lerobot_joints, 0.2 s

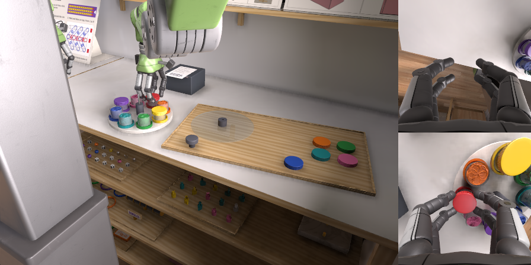R joints -47 44 14 34 143 113 5, 484 232 850, 0 0 -100, -100 -9 0, 32, tips 19 -24 145, 18 25 146, -18 24 146, -18 -24 146. L joints 50 -27 88 51 59 -147 113, 328 496 935, 0 0 -100, 23 -97 0, 40, tips 18 28 147, 18 -28 147, -18 -28 146, -18 28 147. Torso joints 716. Base. Camera -256 -385 1277, 74 43 -52, 51 -86 1
{"right_j1.pos": -46.7, "right_j2.pos": 44.1, "right_j3.pos": 14.4, "right_j4.pos": 34.2, "right_j5.pos": 143.1, "right_j6.pos": 112.8, "right_j7.pos": 4.6, "right_grip.pos": 26, "right_thumb_x.pos": 18.9, "right_thumb_y.pos": -23.8, "right_thumb_z.pos": 145.5, "right_index_x.pos": 18.4, "right_index_y.pos": 24.6, "right_index_z.pos": 145.8, "right_middle_x.pos": -18.4, "right_middle_y.pos": 24.3, "right_middle_z.pos": 145.5, "right_ring_x.pos": -18.4, "right_ring_y.pos": -24.1, "right_ring_z.pos": 145.7, "left_j1.pos": 50.1, "left_j2.pos": -26.6, "left_j3.pos": 88.4, "left_j4.pos": 50.7, "left_j5.pos": 59.4, "left_j6.pos": -147.4, "left_j7.pos": 113.0, "left_grip.pos": 32, "left_thumb_x.pos": 18.2, "left_thumb_y.pos": 28.4, "left_thumb_z.pos": 146.6, "left_index_x.pos": 18.4, "left_index_y.pos": -27.8, "left_index_z.pos": 146.8, "left_middle_x.pos": -18.4, "left_middle_y.pos": -27.6, "left_middle_z.pos": 146.1, "left_ring_x.pos": -18.4, "left_ring_y.pos": 28.2, "left_ring_z.pos": 147.0, "t1.pos": 716.1, "forward.pos": 0.0, "left.pos": 0.0, "turn_left.pos": 0.0}

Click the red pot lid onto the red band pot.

{"right_j1.pos": -46.7, "right_j2.pos": 44.2, "right_j3.pos": 14.4, "right_j4.pos": 34.2, "right_j5.pos": 142.9, "right_j6.pos": 113.0, "right_j7.pos": 4.5, "right_grip.pos": 46, "right_thumb_x.pos": 18.4, "right_thumb_y.pos": -38.0, "right_thumb_z.pos": 146.0, "right_index_x.pos": 18.4, "right_index_y.pos": 37.4, "right_index_z.pos": 145.7, "right_middle_x.pos": -18.4, "right_middle_y.pos": 38.0, "right_middle_z.pos": 146.0, "right_ring_x.pos": -18.4, "right_ring_y.pos": -38.2, "right_ring_z.pos": 146.2, "left_j1.pos": 50.1, "left_j2.pos": -26.7, "left_j3.pos": 88.5, "left_j4.pos": 50.7, "left_j5.pos": 59.5, "left_j6.pos": -147.5, "left_j7.pos": 113.0, "left_grip.pos": 32, "left_thumb_x.pos": 18.1, "left_thumb_y.pos": 28.5, "left_thumb_z.pos": 146.9, "left_index_x.pos": 18.4, "left_index_y.pos": -27.4, "left_index_z.pos": 146.5, "left_middle_x.pos": -18.4, "left_middle_y.pos": -27.6, "left_middle_z.pos": 146.0, "left_ring_x.pos": -18.4, "left_ring_y.pos": 28.9, "left_ring_z.pos": 147.2, "t1.pos": 716.2, "forward.pos": 0.0, "left.pos": 0.0, "turn_left.pos": 0.0}
